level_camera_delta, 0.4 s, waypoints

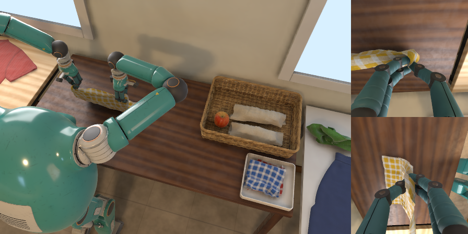R -223 1095 888, 0 100 -2, -26 -2 -96, 0, tips 0 -6 147, 12 5 148, -12 4 147. L -467 1099 974, 2 100 6, -92 -1 38, 0, tips 0 7 146, 12 -6 147, -12 -3 147. Base. Camera 2050, 1 81 58, 100 -2 0

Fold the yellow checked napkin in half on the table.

R497540474494500502500t500511495i500489495m500494497 L498539477495505502500t500493497i500506497m500507497 B500500500
